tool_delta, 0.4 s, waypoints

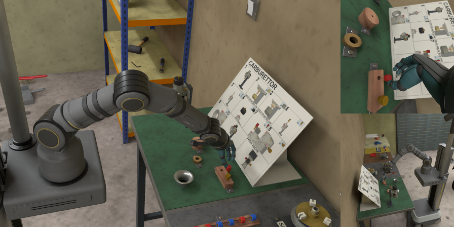R 257 844 955, 26 95 -16, 52 0 85, 28, tips 13 19 104, 20 60 105, 5 60 105. Base. Camera 903, 4 56 82, 100 -6 0

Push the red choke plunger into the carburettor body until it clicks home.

R502499520500500500491t500504500i500495500m500495500 B500500500
